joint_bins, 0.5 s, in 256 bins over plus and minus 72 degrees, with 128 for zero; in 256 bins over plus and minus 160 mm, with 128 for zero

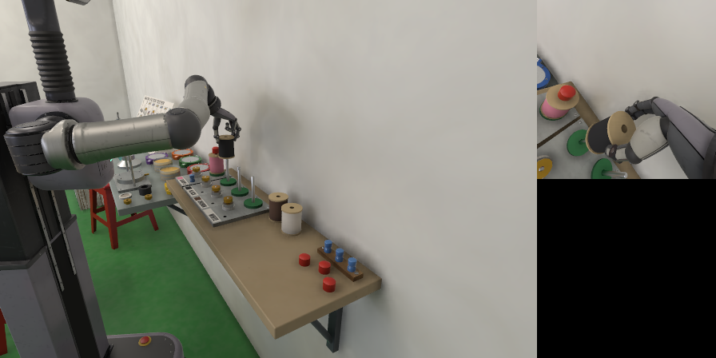R joints 93 -4 101 90 -119 -83 61, 425 240 175, 0 0 -100, 84 54 0, 47, tips 11 9 104, 20 68 106, 5 68 105, -8 36 47. Torso joints 759. Base. Camera 491 -835 462, 7 92 -38, 100 -7 -1

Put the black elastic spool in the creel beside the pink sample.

124 130 124 131 124 132 131 101 128 128 128 128 128 128 128 128 128 128 128 128 128 128 128 128
